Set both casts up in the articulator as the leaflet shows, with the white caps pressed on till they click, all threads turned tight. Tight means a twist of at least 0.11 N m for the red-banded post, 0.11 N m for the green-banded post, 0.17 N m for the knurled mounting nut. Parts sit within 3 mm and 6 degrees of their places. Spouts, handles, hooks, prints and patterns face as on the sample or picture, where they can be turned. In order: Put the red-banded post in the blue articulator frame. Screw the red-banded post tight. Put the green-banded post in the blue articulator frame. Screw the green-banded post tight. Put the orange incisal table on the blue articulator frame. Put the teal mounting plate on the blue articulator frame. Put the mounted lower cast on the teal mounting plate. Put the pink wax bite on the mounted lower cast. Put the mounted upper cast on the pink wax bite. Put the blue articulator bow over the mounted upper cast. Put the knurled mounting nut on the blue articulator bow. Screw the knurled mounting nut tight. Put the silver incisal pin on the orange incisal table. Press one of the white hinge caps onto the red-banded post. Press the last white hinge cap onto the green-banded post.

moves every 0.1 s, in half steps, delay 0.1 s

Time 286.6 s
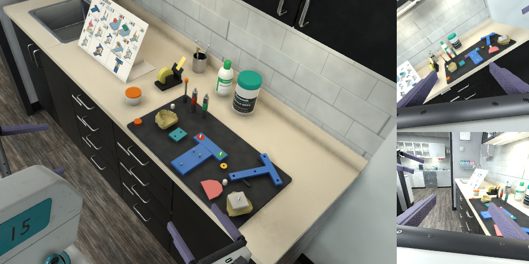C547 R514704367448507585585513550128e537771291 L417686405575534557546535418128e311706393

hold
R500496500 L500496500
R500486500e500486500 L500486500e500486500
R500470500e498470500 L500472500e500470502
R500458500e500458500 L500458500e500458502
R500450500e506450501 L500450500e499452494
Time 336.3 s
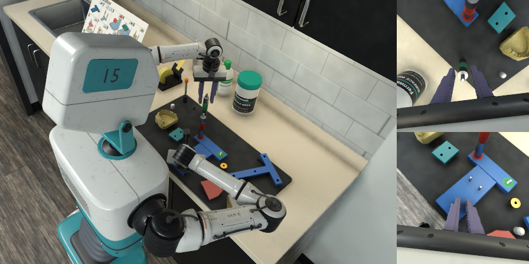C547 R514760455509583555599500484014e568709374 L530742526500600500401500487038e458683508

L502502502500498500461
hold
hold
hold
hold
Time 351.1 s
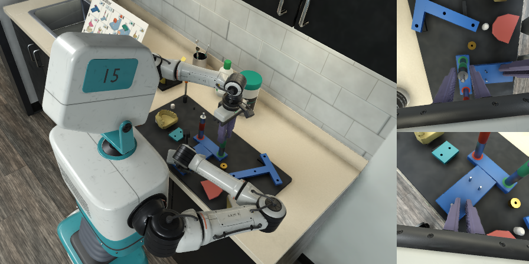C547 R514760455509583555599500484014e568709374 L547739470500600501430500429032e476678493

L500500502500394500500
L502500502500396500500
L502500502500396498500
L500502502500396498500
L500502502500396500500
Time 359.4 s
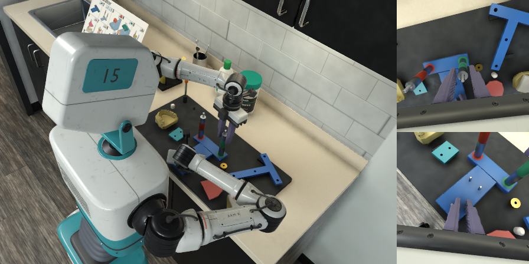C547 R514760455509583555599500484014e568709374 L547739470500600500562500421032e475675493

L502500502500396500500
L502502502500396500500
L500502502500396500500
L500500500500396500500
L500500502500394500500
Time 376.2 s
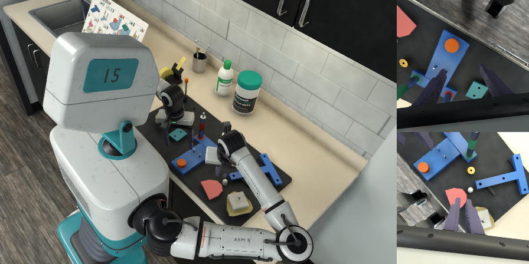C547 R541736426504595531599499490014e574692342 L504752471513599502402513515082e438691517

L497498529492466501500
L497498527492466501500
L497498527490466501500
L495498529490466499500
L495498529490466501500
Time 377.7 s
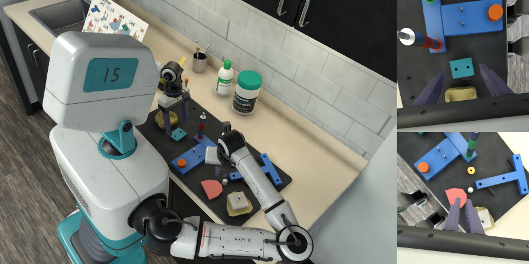C547 R541736426504595531599499490014e574692342 L502754495513598488431500428082e420694519

L500504502500496500500
hold
hold
L502512498
L504524498
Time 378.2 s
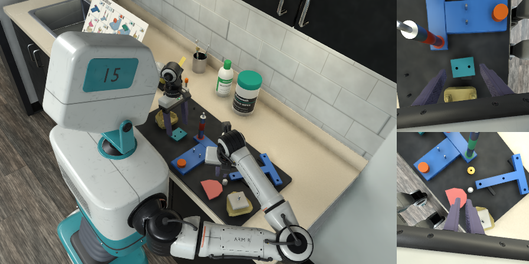C547 R541736426504595531599499490014e574692342 L502755495513598488434500425082e420694519

L504528496
L504528496
L504524498
L502520498
hold
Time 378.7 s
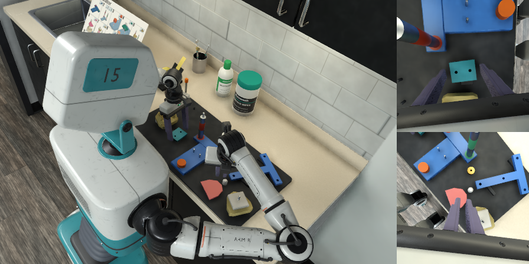C547 R541736426504595531599499490014e574692342 L503762494513598488433500425082e421697519

L500504500
hold
L500500500500500500474
hold
hold
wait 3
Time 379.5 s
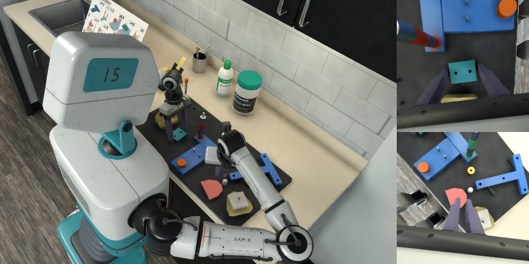C547 R541736426504595531599499490014e574692342 L503763494513598488433500425063e421698519

hold
hold
L500492500500500500494
L500476500500498500500
L504468496502490500500
L511470487502478502500
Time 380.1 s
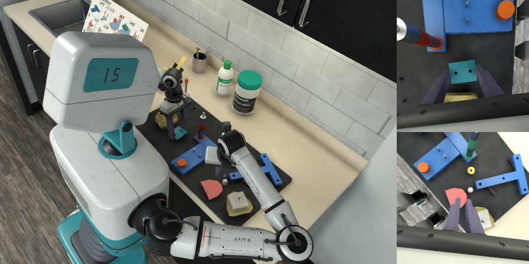C547 R541736426504595531599499490014e574692342 L503760494513598489435500424062e421697519

L516476480500468504500
L518480478500464504500e528482501
L518486478500464502500
L516488478500466502500
L516490478500466502500
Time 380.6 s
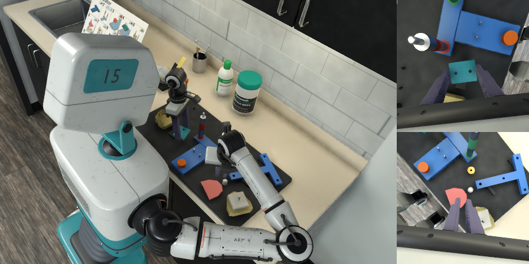C547 R541736426504595531599499490014e574692342 L507754489513599494461500408062e427693519

L516492478500464502500
L516494478500464502500
L516494480502464500500
L516494480502464500500
L516494480500466500500
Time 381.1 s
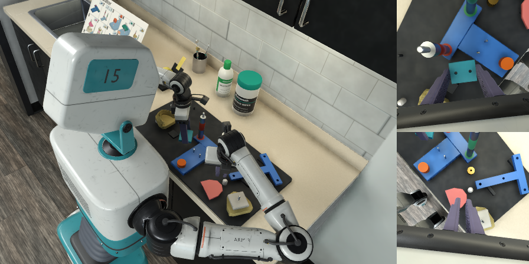C547 R541736426504595531599499490014e574692342 L511752483513599499493500400062e435691518

L516494480500466500500
L516494480500464500500
L516496478502464498500
L516498478502464498500
L516498478500464498500
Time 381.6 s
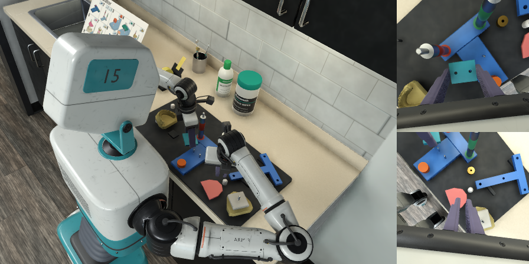C547 R541736426504595531599499490014e574692342 L516751477513599504526501404062e443690516

L518498478500464498500
L517498476502466498500
L519500476502466498500
L519506476500466496500
L516512478500468496500
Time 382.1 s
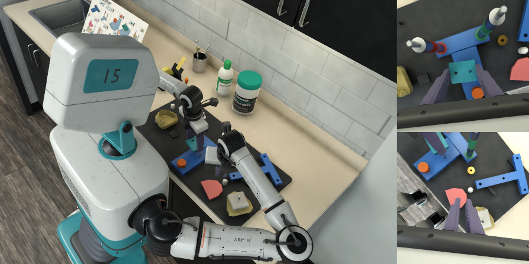C547 R541736426504595531599499490014e574692342 L521751471513599510557501418062e452689512

L510516485502476498500e521496489
L505520493502488498500e513500492
L502516498500496498500
hold
L500502500
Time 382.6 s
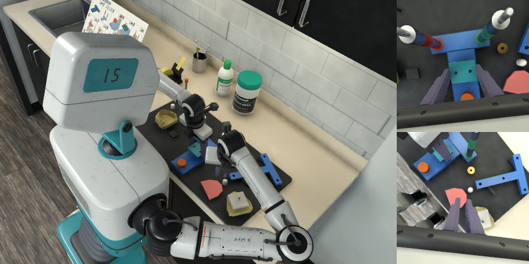C547 R541736426504595531599499490014e574692342 L522755468513598512568500427062e457690510

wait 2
L500502500
L500506500500500502500
L500510500
L500512500498498500500
L500512500
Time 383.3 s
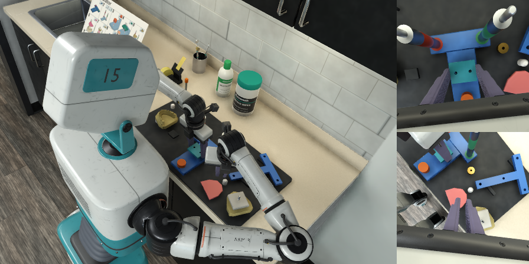C547 R541736426504595531599499490014e574692342 L522756468512599512568500427062e457690509

L500512500500500500500
L500512500
L500512500
L500512500
L500510500
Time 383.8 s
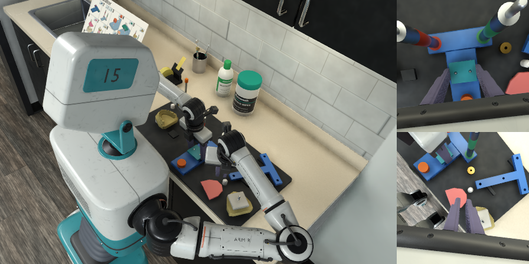C547 R541736426504595531599499490014e574692342 L522760468512599511568500427062e457692510

L500508500
L500506500
hold
hold
L500500500500500500500
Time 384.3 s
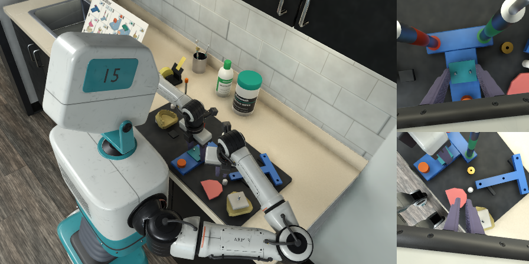C547 R541736426504595531599499490014e574692342 L522761468513598512569500427062e457693510

hold
hold
hold
L500500500500500500514
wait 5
L500498500
L496486500498504500500
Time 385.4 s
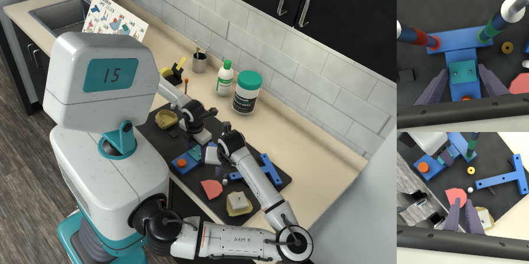C547 R541736426504595531599499490014e574692342 L522761468513598512569500427076e457693510

L491474505498508502500
L482468518500518502500
L473472531500530504500
L470476540498534504500
L470480540498536502500
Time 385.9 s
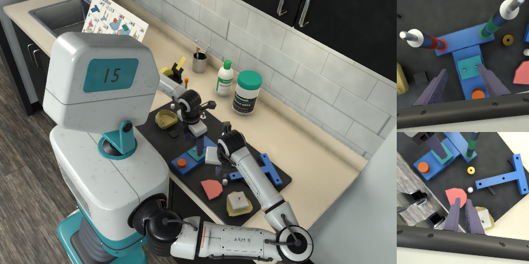C547 R541736426504595531599499490014e574692342 L518754473512599509555501417076e452690512

L472484538498536502500
L474486535500536502535
L476486533500536502500
L476488535498536502500
L474488535498534502500
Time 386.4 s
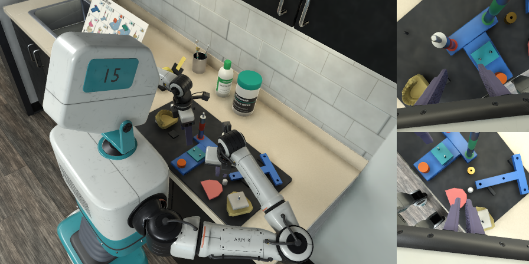C547 R541736426504595531599499490014e574692342 L511750483513599504524500403076e438689517

L476490533500534502500
L476490533500536502500
L476492533500536500500
L476492533500536500500
L476492533498536500500
